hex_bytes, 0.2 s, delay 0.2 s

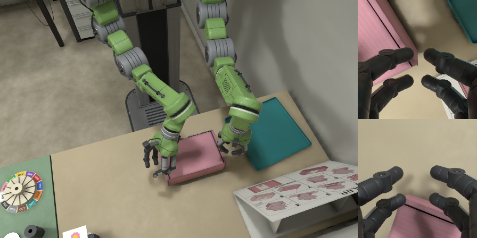R -71 907 308, -31 84 -45, -60 19 78, 29, tips 18 -23 146, 18 22 146, -18 22 146, -18 -22 146. L 191 903 384, 1 100 -3, 97 -1 -23, 10, tips 18 14 145, 18 -12 144, -18 -12 144, -18 13 145. Base. Camera 1826, 1 88 48, 100 -1 0

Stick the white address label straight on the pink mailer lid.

AC07478D690DAB2607C2F8007C581680085C82280085B81D8007A48227C97CE80C800800800DF480081C8138007C781B8007C781B80083481C800800800
